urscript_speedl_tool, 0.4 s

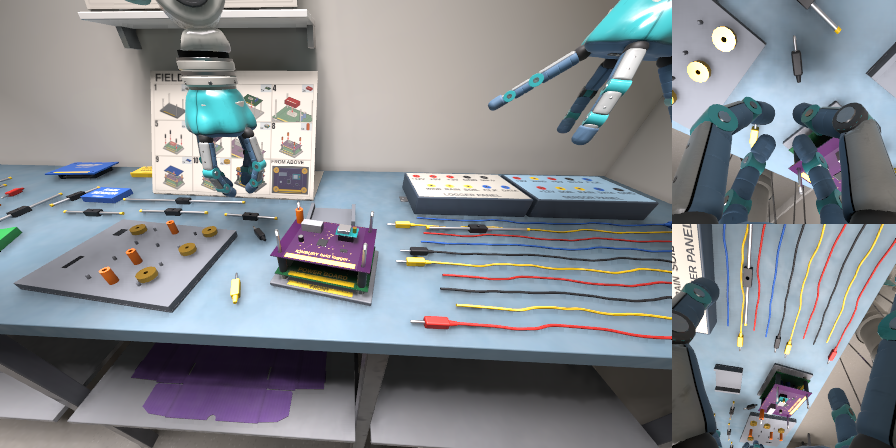R 303 61 304, -13 99 -1, -58 -9 -81, 116, tips 0 -65 123, 95 0 110, 0 65 123, -96 0 108. L -151 144 320, 0 100 0, 25 0 97, 24, tips 0 18 123, 19 0 123, 0 -19 123, -19 0 124. Base. Head 0 34. Camera 266, 0 57 82, 100 0 0

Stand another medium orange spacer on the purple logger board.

speedl(in_tool([0.000, 0.000, 0.000, 0.00, 0.00, 0.00]), a=5) # right
rq_move(21) # right
set_thumb([0.000, 0.000, 0.000]) # right
set_index([0.000, 0.000, 0.000]) # right
set_middle([0.000, 0.000, 0.000]) # right
set_ring([0.000, 0.000, 0.000]) # right
speedl(in_tool([0.240, -0.033, 0.002, 0.00, 0.00, 0.00]), a=5) # left
rq_move(207) # left
set_thumb([0.000, 0.000, 0.000]) # left
set_index([0.000, 0.000, 0.000]) # left
set_middle([0.000, 0.000, 0.000]) # left
set_ring([0.000, 0.000, 0.000]) # left
set_base([0.000, 0.000, 0.000])
set_head([0.00, 0.00])
